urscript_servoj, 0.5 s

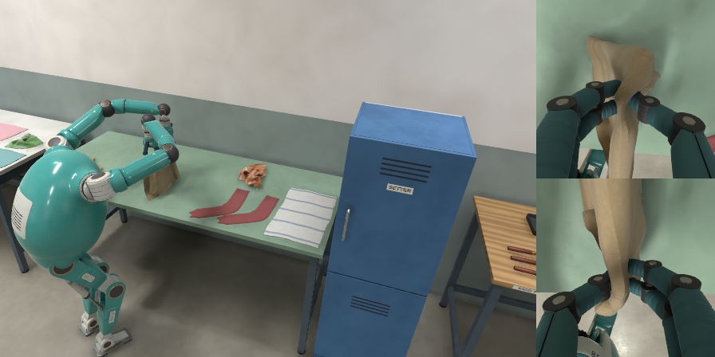R joints 119 36 -66 90 -80 101 -38, 463 25 1008, 0 0 -100, 50 -87 0, 3, tips 0 -13 146, 12 7 146, -12 6 147. L joints 134 45 -104 63 -59 85 -19, 609 115 1005, 0 0 -100, 51 -86 0, 4, tips 0 9 144, 12 -11 147, -12 -13 145. Torso joints 411. Base. Camera -469 -1712 2030, 63 59 -51, 70 -71 5
servoj([2.0837, 0.6303, -1.1466, 1.5761, -1.3937, 1.7541, -0.6563]) # right
rq_move(249) # right
set_thumb([0.000, -0.013, 0.146]) # right
set_index([0.012, 0.007, 0.146]) # right
set_middle([-0.012, 0.006, 0.147]) # right
servoj([2.3408, 0.7788, -1.8236, 1.1058, -1.0254, 1.4842, -0.3263]) # left
rq_move(247) # left
set_thumb([0.000, 0.009, 0.144]) # left
set_index([0.012, -0.011, 0.147]) # left
set_middle([-0.012, -0.013, 0.145]) # left
set_torso([0.411])
set_base([0.000, 0.000, 0.0000])

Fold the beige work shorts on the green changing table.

servoj([2.2293, 0.6781, -1.2146, 1.4917, -1.2742, 1.7690, -0.8245]) # right
rq_move(255) # right
set_thumb([0.000, 0.016, 0.128]) # right
set_index([0.012, -0.014, 0.135]) # right
set_middle([-0.012, -0.019, 0.134]) # right
servoj([2.4080, 0.7688, -1.8118, 1.0170, -0.9885, 1.5740, -0.2833]) # left
rq_move(255) # left
set_thumb([0.000, -0.018, 0.127]) # left
set_index([0.012, 0.012, 0.135]) # left
set_middle([-0.012, 0.007, 0.136]) # left
set_base([0.000, 0.000, 0.0001])
